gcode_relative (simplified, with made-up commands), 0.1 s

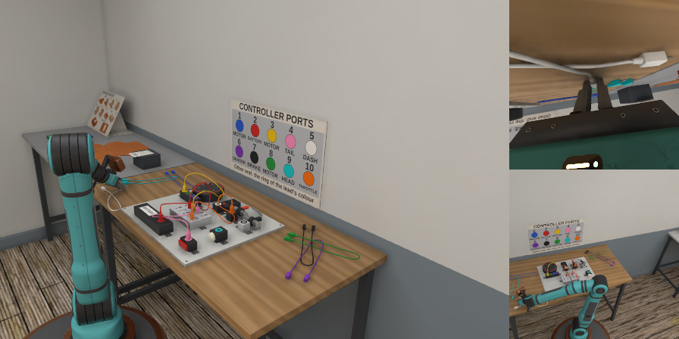R 424 389 18, 74 15 -66, -20 98 0, 12. Base. Camera -463 -1189 725, 72 61 -33, 66 -75 3

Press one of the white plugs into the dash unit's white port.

G91 G1 X0.1 Y-0.1 Z2.5 A0.0 B0.0 C0.0 S0.0
